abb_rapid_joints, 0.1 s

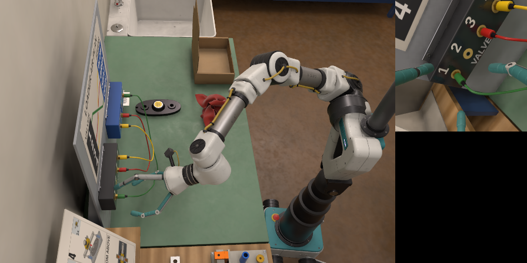R joints 124 -14 -117 61 -103 55 80, 752 254 262, 84 10 -53, -53 -7 -85, 100, tips 0 -57 200, 49 28 200, -49 28 199. Torso joints 348. Camera 591 759 1314, -3 -59 -81, -100 -6 7
MoveAbsJ [124.2,-13.6,-117.4,60.6,-103.5,54.7,79.8], vmax, fine, tool0;
g_MoveTo 100.1;
Set_thumb [0.0,-56.7,199.5];
Set_index [49.0,28.3,199.5];
Set_middle [-48.5,28.2,199.3];
Set_torso [347.5];

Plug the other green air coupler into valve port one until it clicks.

MoveAbsJ [128.9,-11.6,-115.8,67.9,-102.8,57.4,83.4], vmax, fine, tool0;
g_MoveTo 100.5;
Set_thumb [0.0,-57.1,199.5];
Set_index [49.3,28.6,199.5];
Set_middle [-48.4,28.4,199.2];
